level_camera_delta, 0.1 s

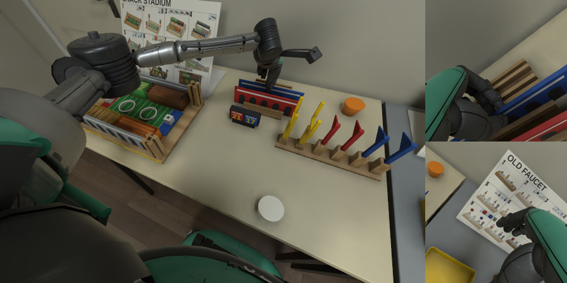R 520 178 48, 0 100 0, 42 0 91, 96, tips 15 -12 123, 21 106 124, 4 106 125, -13 107 122, -28 104 102. L 167 390 481, 0 100 -1, -43 -1 -90, 1, tips 16 -39 125, 21 -56 123, 5 -56 122, -10 -40 66, -21 -39 59. Base. Head 26 48. Camera 462, -5 82 56, 100 7 0

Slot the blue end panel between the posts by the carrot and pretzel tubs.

R500500500 L500489500500500500499t499486495i499506498m500506497r500500500l500500500 B500500500
